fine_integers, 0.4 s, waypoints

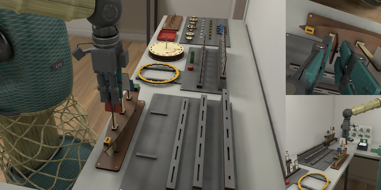R 578 -151 192, 0 1 -100, -30 95 1, 16. Base. Camera 960 -615 591, -43 71 -56, 86 52 -1
57791,-15145,19186,4838,-31031,-148,1598,0,0,0

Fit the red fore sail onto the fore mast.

55162,-14950,27189,4835,-30963,-118,5910,10,1,3
